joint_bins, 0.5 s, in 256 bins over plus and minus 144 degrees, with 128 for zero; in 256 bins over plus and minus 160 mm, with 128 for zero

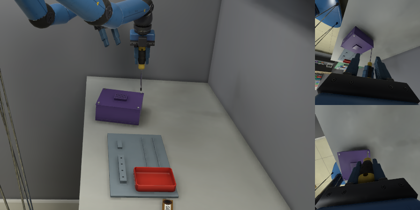R joints -33 53 39 0 -83 150, 637 153 222, 13 9 -99, 89 -46 7, 31. L joints 27 32 74 39 -113 -101, 588 329 246, 11 -59 -80, 99 7 9, 44. Torso joints 842. Base. Camera -186 -1236 735, 51 76 -40, 85 -51 11

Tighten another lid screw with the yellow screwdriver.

128 127 130 128 127 74 0 128 128 128 128 128 128 120 128 128 128 128
